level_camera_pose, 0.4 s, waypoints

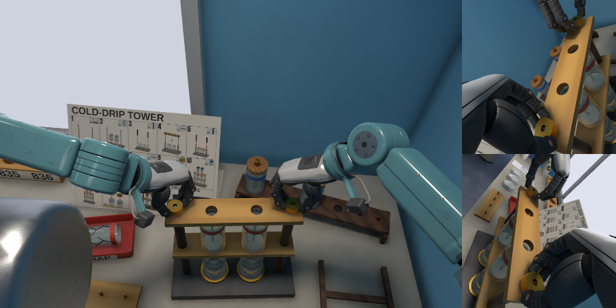R 126 587 414, 1 100 -1, -90 1 44, 21, tips 15 28 124, 24 64 125, 6 64 124. L -105 586 408, -1 100 0, -64 0 -76, 22, tips 15 -28 124, 24 -65 125, 6 -65 124. Base. Camera 894, 1 73 68, 100 -1 0
R531647353501600499410501544021t500500500i500500500m500500500 L474646352499600500436500424022t500500500i500500500m500500500 B500500500

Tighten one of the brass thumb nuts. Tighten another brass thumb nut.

R531647354500600500468500595007t503513496i498496499m500498499 L474646352500600500401499486008t502485496i499507498m499505498
